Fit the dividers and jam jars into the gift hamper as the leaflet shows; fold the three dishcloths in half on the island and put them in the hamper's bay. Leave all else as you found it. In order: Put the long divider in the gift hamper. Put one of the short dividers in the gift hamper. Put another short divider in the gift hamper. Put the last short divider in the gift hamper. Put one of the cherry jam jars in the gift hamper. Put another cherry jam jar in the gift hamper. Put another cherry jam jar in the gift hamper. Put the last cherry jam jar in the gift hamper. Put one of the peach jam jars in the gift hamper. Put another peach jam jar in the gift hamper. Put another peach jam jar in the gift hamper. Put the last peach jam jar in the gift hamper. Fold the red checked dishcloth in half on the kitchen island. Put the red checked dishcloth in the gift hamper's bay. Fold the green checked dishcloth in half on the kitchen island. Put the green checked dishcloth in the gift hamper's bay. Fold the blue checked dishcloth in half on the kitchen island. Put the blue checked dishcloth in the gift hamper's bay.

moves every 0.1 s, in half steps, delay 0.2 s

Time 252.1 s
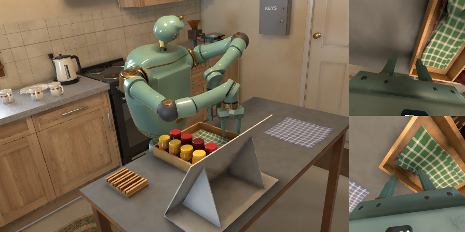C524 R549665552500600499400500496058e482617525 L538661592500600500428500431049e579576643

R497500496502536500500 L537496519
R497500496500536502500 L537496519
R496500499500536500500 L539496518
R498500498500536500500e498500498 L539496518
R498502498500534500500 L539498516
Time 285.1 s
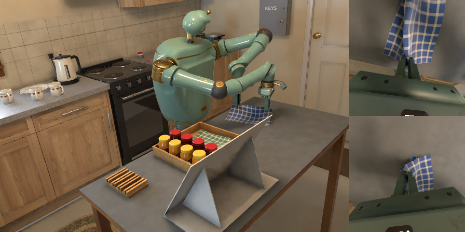C524 R608663614500600500449500414009e541622588 L572665639500600500431500427009e620579683

R481470479500510502500 L488468490500502500500
R481470479500510502500 L486470490
R481470479500512500500 L486470488
R478472477500512500500 L486470488
R478474475500510500500e486488474 L484472486500502500500
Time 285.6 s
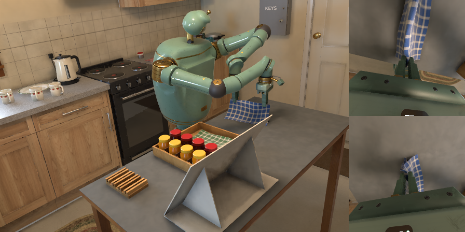C524 R603656609500600499442500419009e538617580 L570658636500600500431500428009e617573681

R476478475500508502500 L483476484
R474482476500508502500 L481482483500502500500
R474486474500508500500 L479484481500502500500
R471488472500508500500 L477486479500502500500
R470490472500506500500 L474488478500502500500
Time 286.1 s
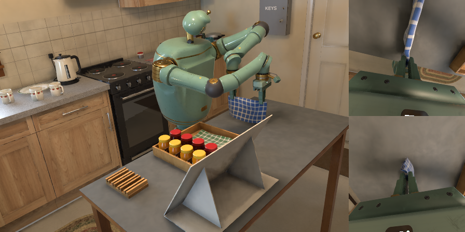C524 R597651603500600499435500424009e532614572 L565652632500600500430500429009e613569677

R470490472500506500500 L474492478500502500500
R471490472500506502500 L474492478500502500500
R471490472500506502500 L476490477
R472492474500506500500 L477490479500502500500
R477494479500506500500 L481492485
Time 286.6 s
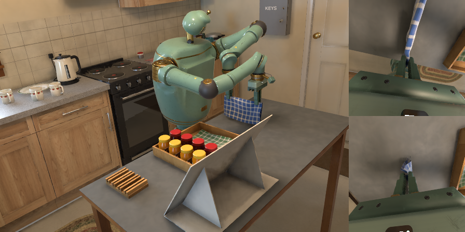C524 R589648595500600499430500428009e525611564 L559649626501600500429501430009e608567671

R486494486 L488496490498502500500
R493496493 L495498497
hold
hold
hold
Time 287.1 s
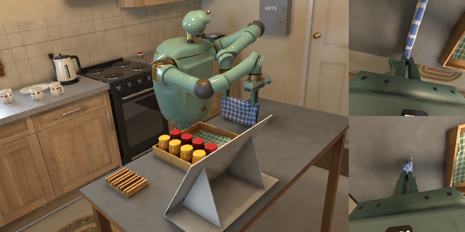C524 R585647591500600499428500431009e521611561 L556648623500600500428500431009e605567668

hold
hold
hold
hold
hold
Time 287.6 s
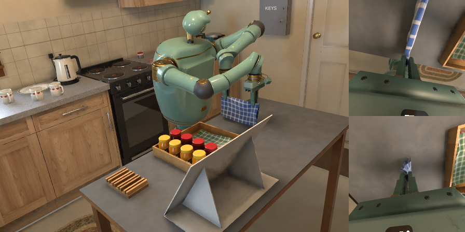C524 R585647591500600499428500431009e522610561 L556648623500600500428500431009e606567668

hold
hold
hold
hold
hold
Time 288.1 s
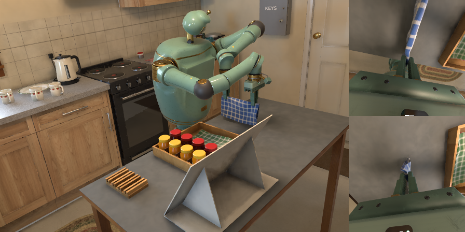C524 R585647591500600499428500431009e522610561 L556648623500600500428500431009e606567668

hold
hold
hold
hold
hold
